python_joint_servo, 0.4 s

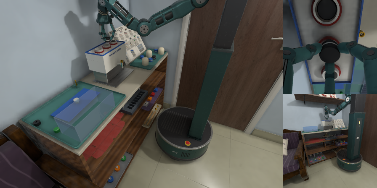R joints -29 57 77 -37 -107 -140, 595 212 1062, 1 -2 -100, -85 52 -2, 32, tips 0 -24 152, 21 12 152, -21 12 152. Torso joints 655. Base. Camera -75 1032 1362, 36 -71 -61, -90 -44 -2
arm.servo_j([-0.508, 1.001, 1.341, -0.645, -1.876, -2.441])
arm.gripper.move(0.032)
arm.move_thumb(0.000, -0.024, 0.152)
arm.move_index(0.021, 0.012, 0.152)
arm.move_middle(-0.021, 0.012, 0.152)
torso.move(0.655)
base.move(0.000, 0.000, 0.000)

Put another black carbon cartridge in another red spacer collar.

arm.servo_j([-0.528, 1.011, 1.275, -0.634, -1.848, -2.378])
arm.gripper.move(0.017)
arm.move_thumb(0.000, -0.012, 0.147)
arm.move_index(0.005, 0.003, 0.145)
arm.move_middle(-0.005, 0.003, 0.144)
